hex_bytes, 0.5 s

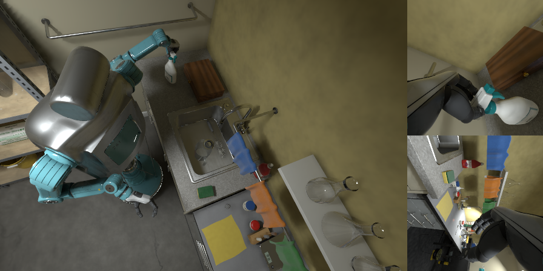R -115 1063 37, 24 63 -74, 97 -21 13, 45, tips 15 16 125, 21 77 125, 4 77 126. L -61 997 1013, -17 97 19, -74 0 -67, 18, tips 12 -29 124, 22 -61 125, 3 -62 126. Base. Camera 1278, 14 91 40, 99 -15 0

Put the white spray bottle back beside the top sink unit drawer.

800800800800800800874800800800800800800800800800830806896800800800F9F80D8048018037DE80D80380C7F3800800800
